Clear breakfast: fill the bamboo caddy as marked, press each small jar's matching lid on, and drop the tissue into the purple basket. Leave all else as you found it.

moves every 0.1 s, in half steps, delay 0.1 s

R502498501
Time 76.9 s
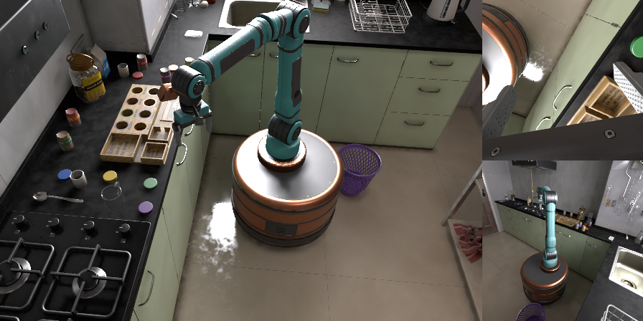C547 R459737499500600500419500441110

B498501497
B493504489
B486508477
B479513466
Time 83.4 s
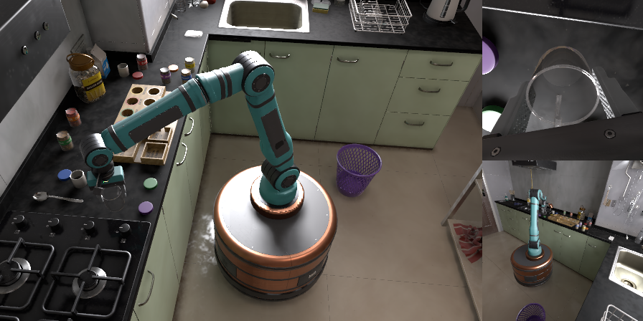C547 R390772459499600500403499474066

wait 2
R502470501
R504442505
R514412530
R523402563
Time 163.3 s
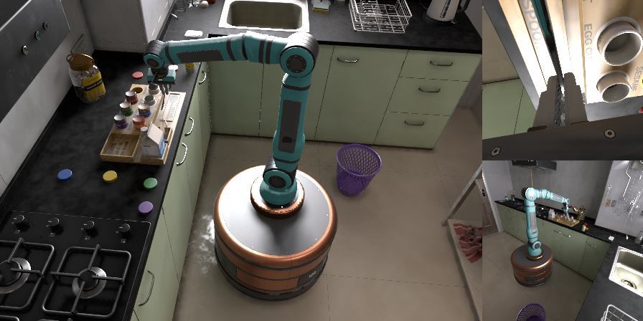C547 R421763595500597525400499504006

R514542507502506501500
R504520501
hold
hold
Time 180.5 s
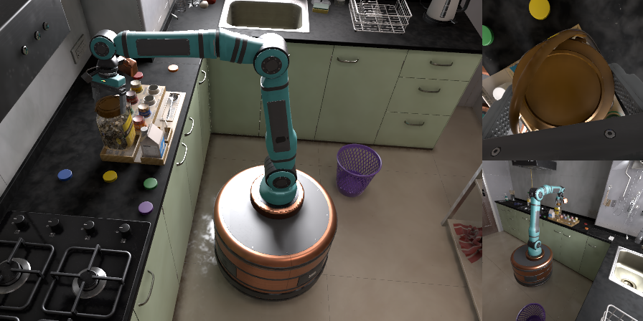C547 R382729526490597476407500538098

R502522497
R502528497
R503530499
R503532499
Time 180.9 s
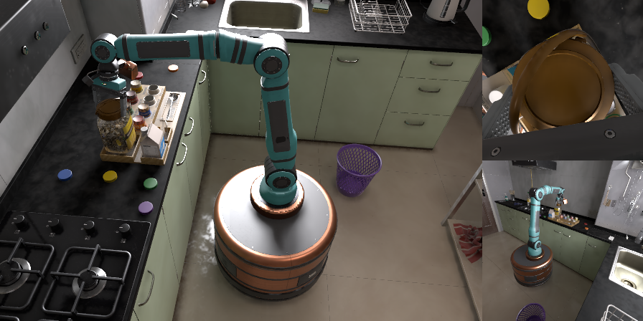C547 R382733526490597476407500538098

R503528499
R503520499
R501510498
R501504498500500500512
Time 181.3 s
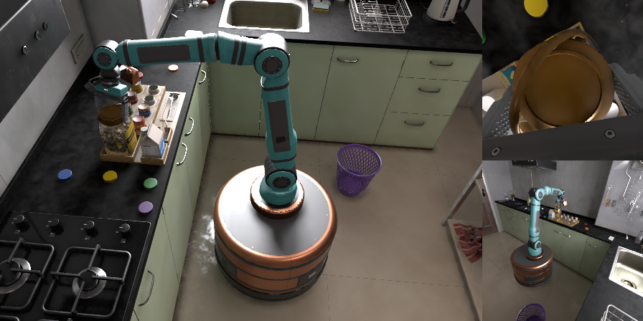C547 R382739526490597476407500538098

R501504498
hold
hold
hold
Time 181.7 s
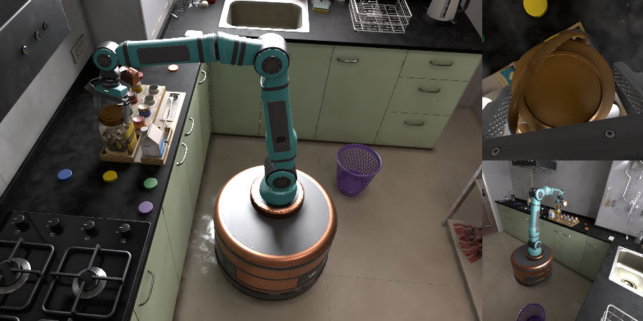C547 R382739526490597476407500538110

hold
R503470499
R502442497503498499500
R500414481503488499500
R499410461506470499500
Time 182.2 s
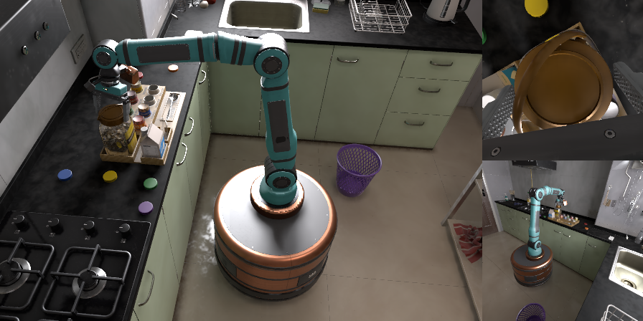C547 R382734526490597477407500537110

R495432435508446498500
R494464417513424499500
R493488409516410498500
R494496410516404501500
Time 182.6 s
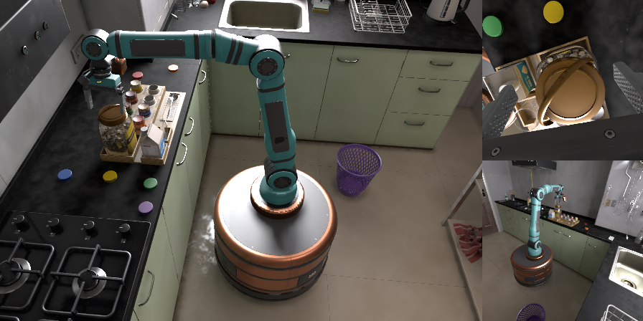C547 R381724518497598479401499513110

R492498414517402504500
R493500416516402505464
R492510418514402507500
R491526422513404509500
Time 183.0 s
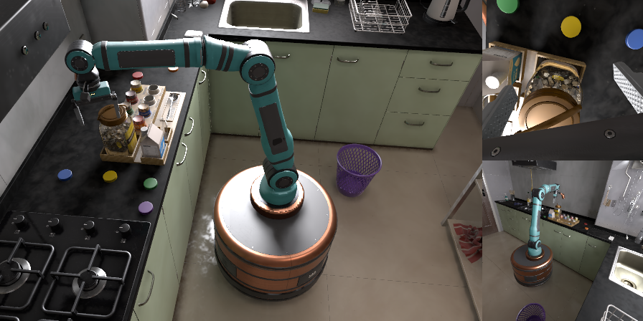C547 R379724503504599490409499458109

R490560439510412511500
R492594457507422512500
R497628479504448508500
R499648490
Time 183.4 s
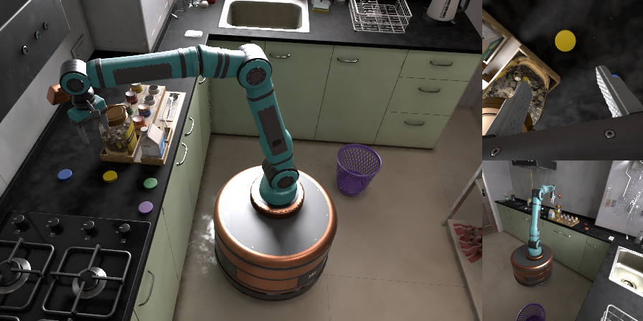C547 R378733492502600499443500418074

R501656498
R503648499499498502500
R503620502
R503586502
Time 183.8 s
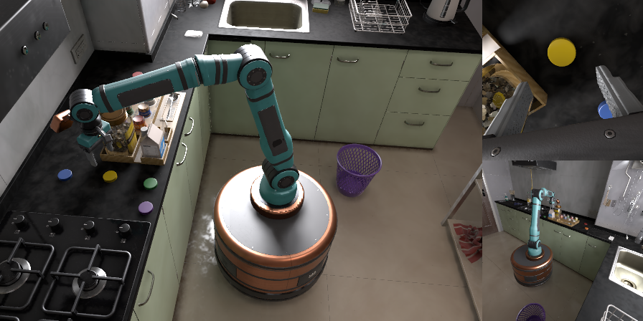C547 R377761491500600500454500411074

R502548501
hold
hold
hold
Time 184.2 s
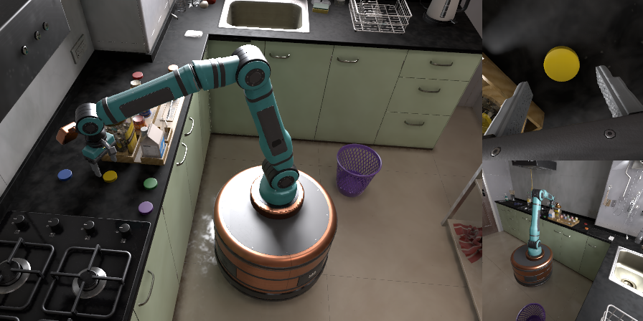C547 R377769491500600500454500411074

hold
hold
hold
R503498502
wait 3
R502514501
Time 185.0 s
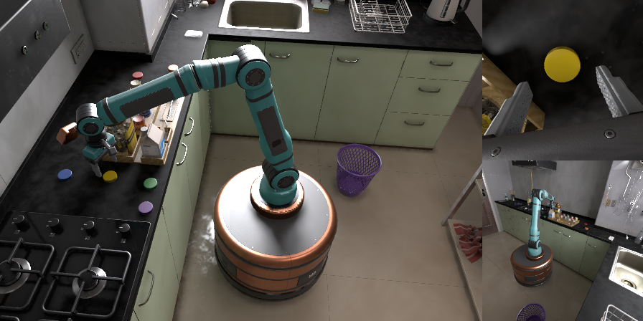C547 R377770491500600500453500412074

R502534501
R502554501
R502560501
R502554501
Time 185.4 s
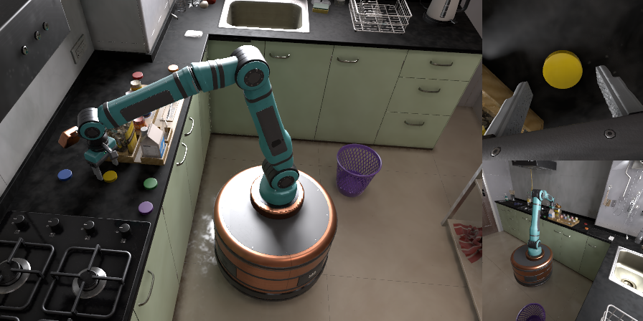C547 R377776491500600500453500412074

R503540499
R503522499500500500500
hold
hold
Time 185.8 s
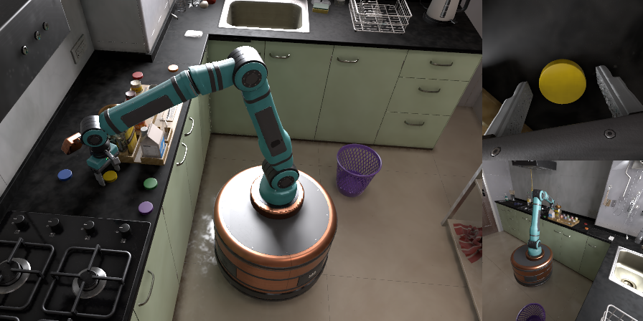C547 R378783491500600500453500412074

R502498501500500500463
hold
hold
hold
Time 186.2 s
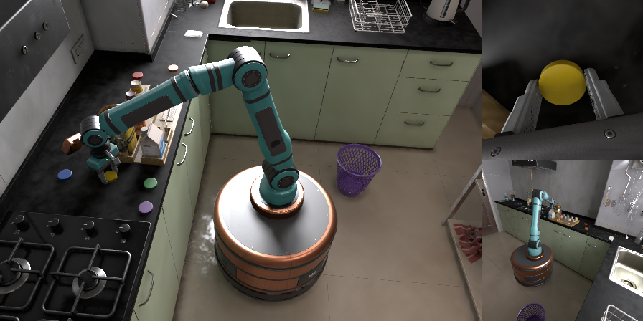C547 R378783491500600500453500412049

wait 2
R500472500
R500442500
R502398501
R503368499
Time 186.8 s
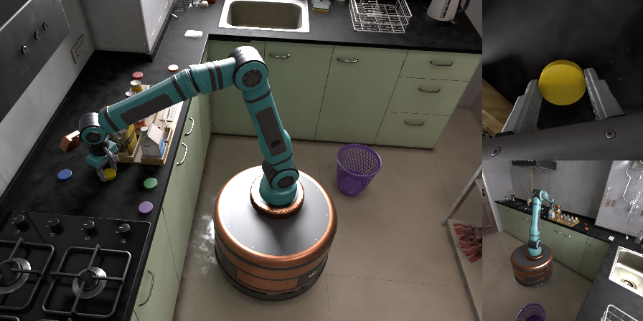C547 R377778491500600500453500412049

R503348499
R503340499
R502336501
R501336503
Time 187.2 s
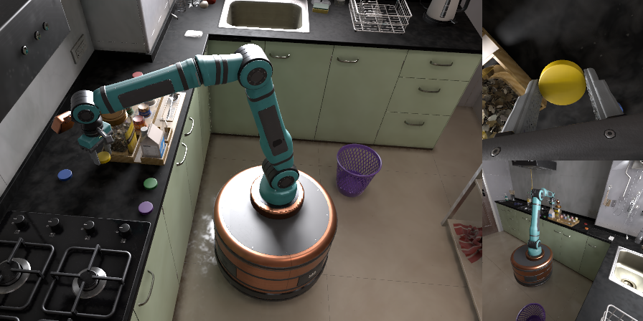C547 R377753491500600500453500411049

R493340514500504500500
R482350531502508501500
R461378563503514502500
R441408593502520504500
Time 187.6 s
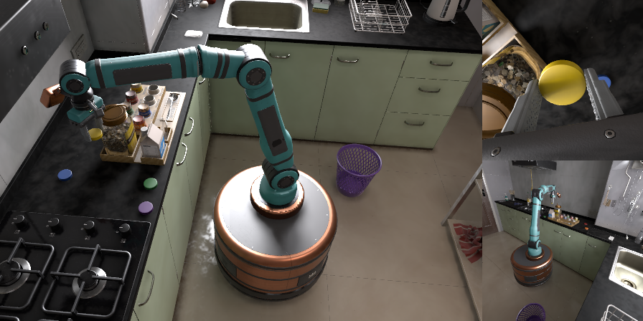C547 R375727494499600500451500413049

R428442620504524505500
R426462638504528505500
R434480648506530506500
R442490654506532506500
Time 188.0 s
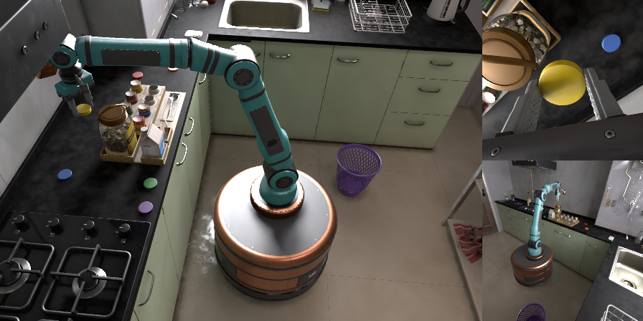C547 R364717513497600502439500420049

R455498657507534507500
R464502661507534507500
R479506663508536505500
R493510663508536505500
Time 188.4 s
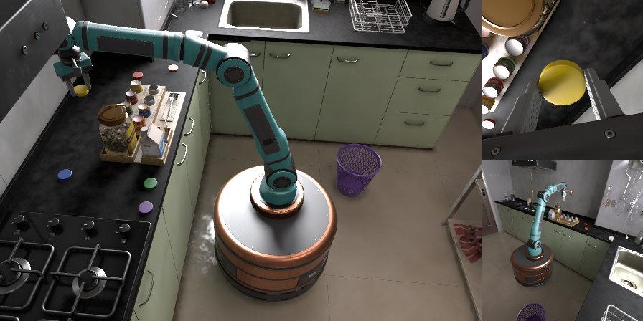C547 R356717539494600506425499434049

R506516662508538505500
R519520661508538505500
R533526658509538504500
R546532652509538504500
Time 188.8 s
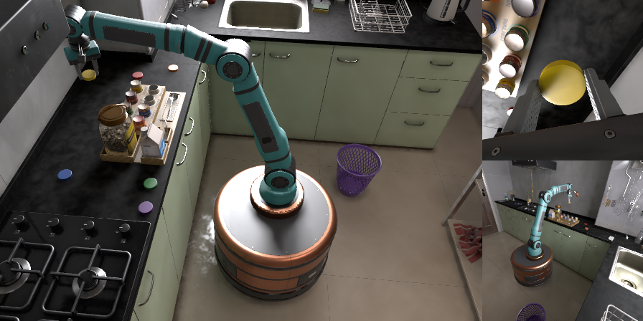C547 R357720570493599511411499454049

R559542647511536502500
R568550640511536502500
R575562630511534502500
R579574621511532502500
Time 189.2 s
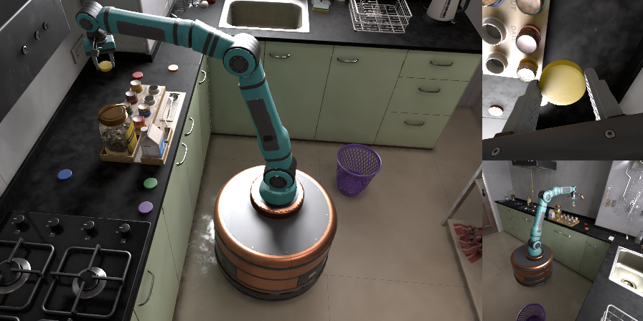C547 R366726591495598517404500471049

R577590608509530501500
R574604594507528500500
R560618573507524500500
R546620550506520502500
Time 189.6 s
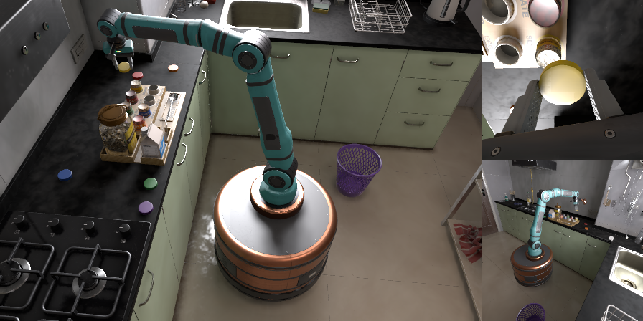C547 R378742609497598521401500488049

R529602529504514501500
R517576514
R508542505
R504518501
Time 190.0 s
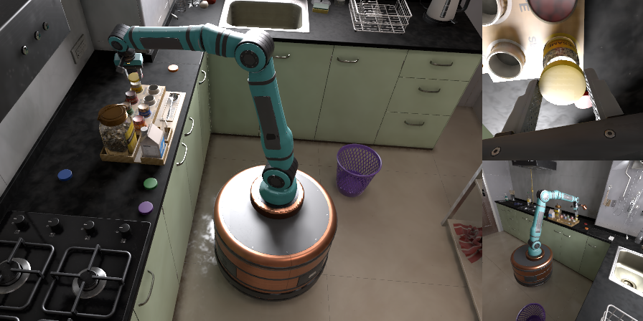C547 R383759615499597524400500496049

hold
R502500497
hold
hold
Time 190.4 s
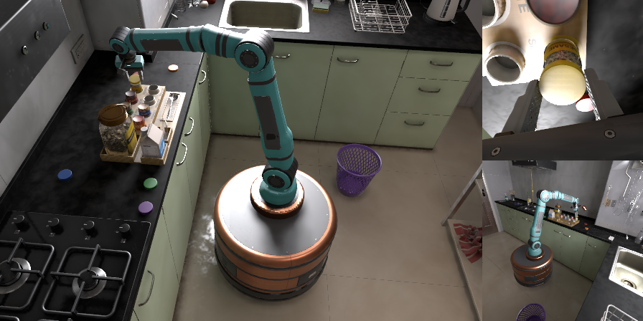C547 R383760615499597524400500496049

hold
hold
R501496496
hold
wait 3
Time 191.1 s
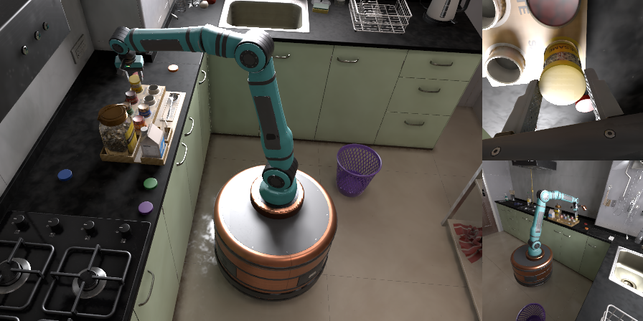C547 R383760614499597524400500496049

R502506497502502501500
R501512496
R500510500
R499504504
R500500507
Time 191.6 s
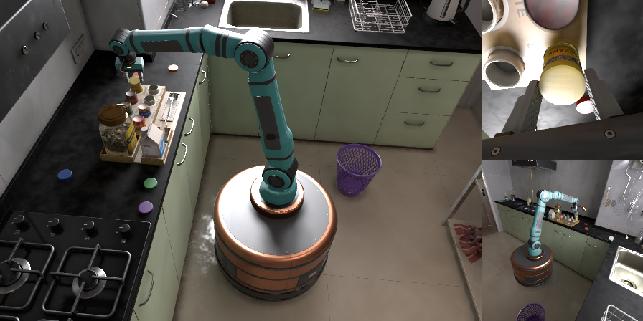C547 R382761614499597524400499497049

R502500508498500499500
R502504504488500500500
R502508501477500499500
R502514497465500499500
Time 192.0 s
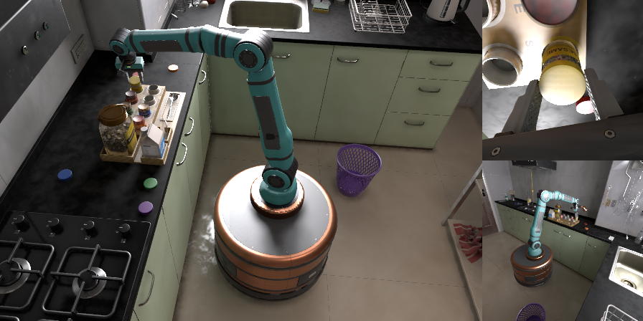C547 R382762615499597523400500496049

R501516496461500498500
R502524494469500499500
R501528496
R502528494
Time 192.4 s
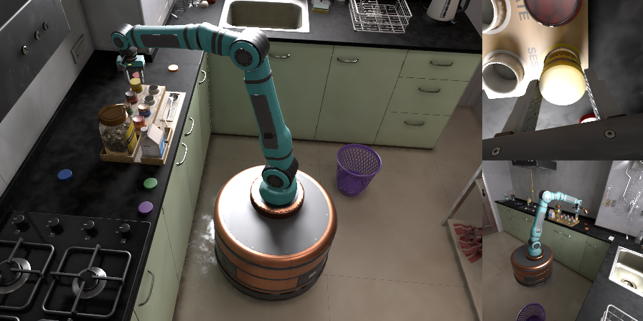C547 R382764615500600503400500497049

R501526496
R501516496
R501504496
R501496496
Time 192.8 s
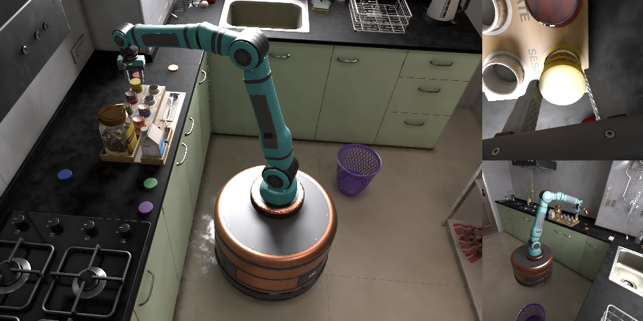C547 R382765615500600500400500497049

R502488494
R502486494
hold
R504490498
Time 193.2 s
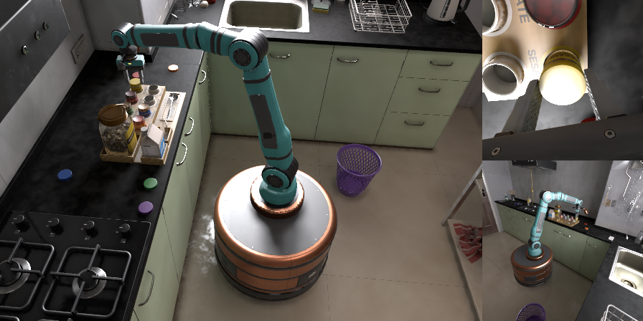C547 R382764615500600500400500497049

hold
hold
hold
R501502498
R501506498
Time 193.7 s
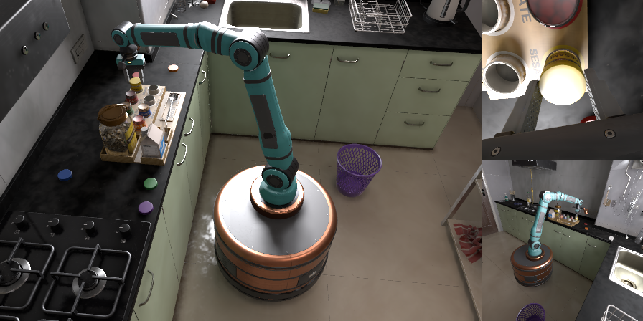C547 R382763615500600500400500497049

R501506498
R501502498500500500514
hold
hold
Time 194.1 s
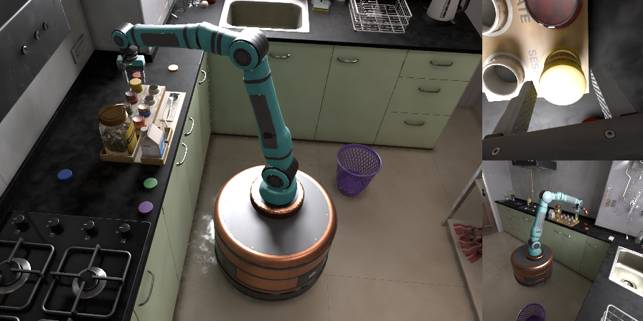C547 R382764615500600500400500497063

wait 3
R505472503500502500500
R512448515500504500511
R535432549500510500500
R557436588500516500500
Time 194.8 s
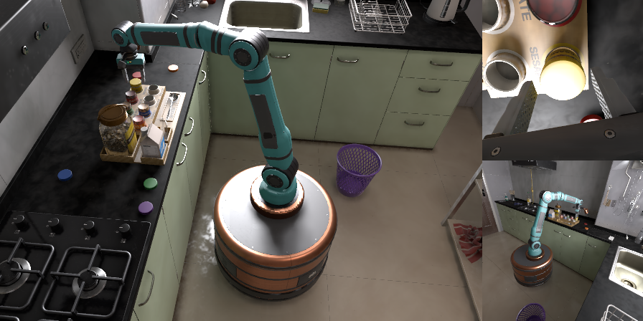C547 R383761616500600500400500497066

R575454619500522500500
R585472632500524500500
R588490636500526500500
R590502640501528498500
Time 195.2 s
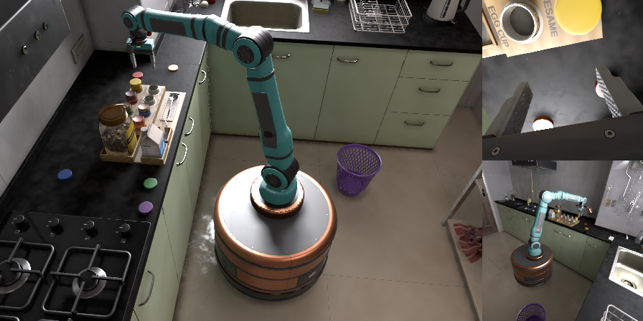C547 R393753633500600499400500508074

R588516639501528498500
R586530635503528499500
R579554621503526499500
R567572602503522499500
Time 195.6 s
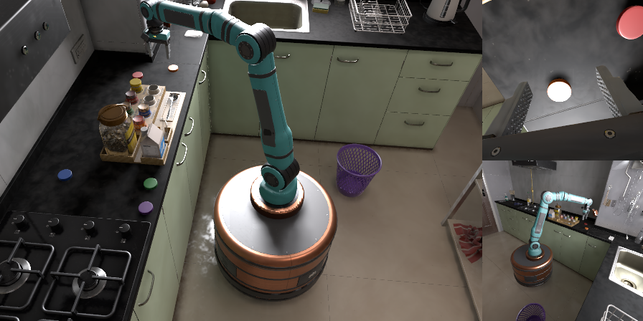C547 R408755656500600499403500524074

R546574568501514498500
R525564538500508500500
R512540515500504500500
R505518503
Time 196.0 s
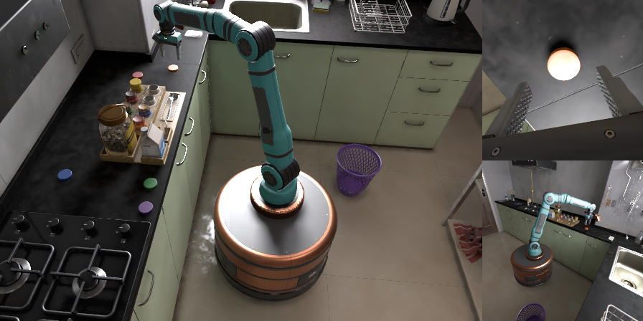C547 R416768671500600499406500534074

R503504499
hold
hold
hold
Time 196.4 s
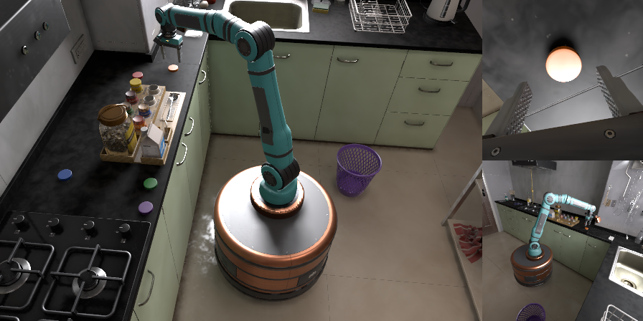C547 R417769671500600499406500535074

R499514497
R499532497503500499500
R498554499
R498560499
R501554498
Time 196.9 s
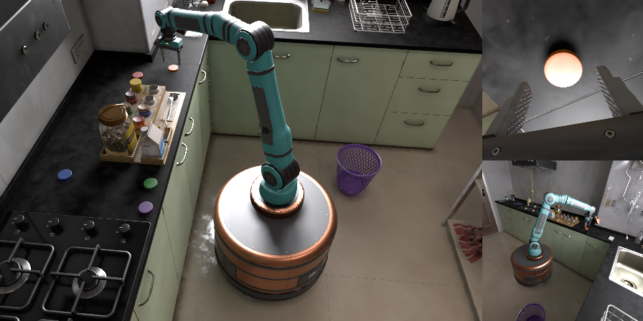C547 R416776671500600500406500535074

R501540498
R502522497
hold
hold
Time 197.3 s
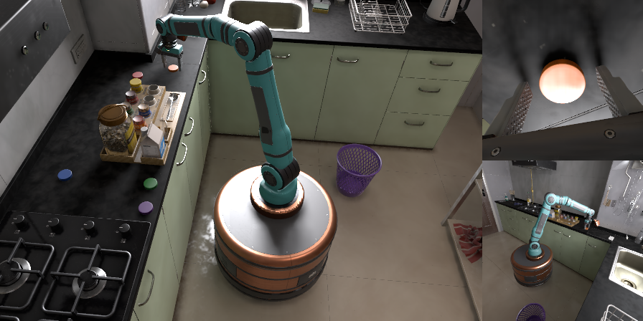C547 R416783671500600500406500535074

R501498498500500500463
hold
hold
R503496499
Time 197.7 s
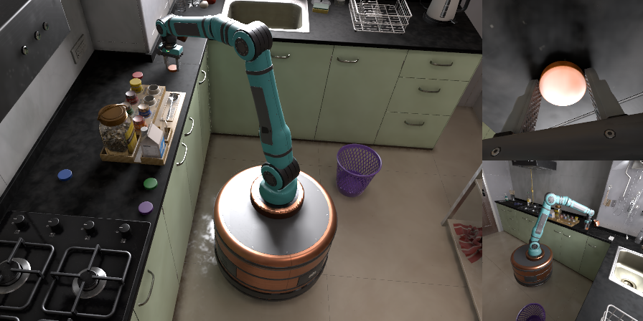C547 R416783671500600500406500535049

hold
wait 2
R501470498
R500440493499502502500
R497402472499506502500
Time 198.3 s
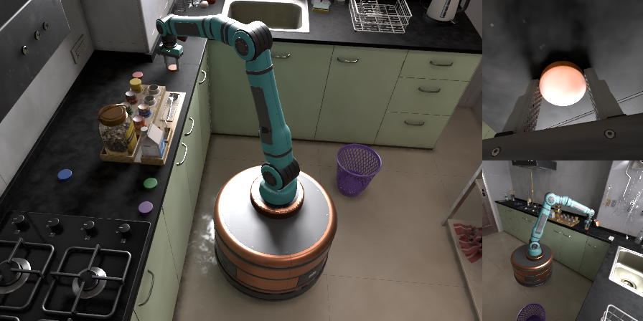C547 R416782671500600500406500535049

R493384441496510502500
R485388402496516502500
R482408371493520503500
R476432350492522504500
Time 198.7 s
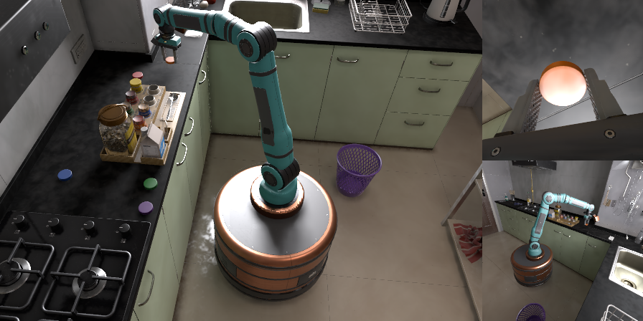C547 R415765663499600499408500539049

R475452340489524505500
R474468335489526505500
R475476330489528505500
R474484328488530507500
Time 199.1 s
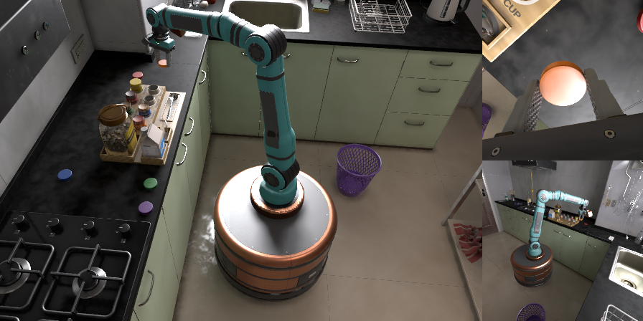C547 R410756635496600495416500553049

R473488329490530508500
R473492329490530508500
R473496329490530508500
R473498329490528508500
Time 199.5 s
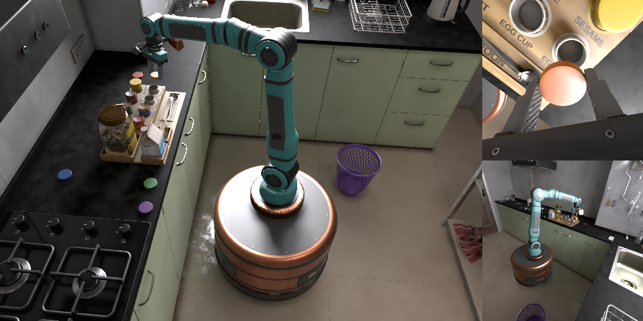C547 R406754610491599491425499566049

R472498328492528509500
R473500329492526509500
R472500331492524509500
R475508338493520507500
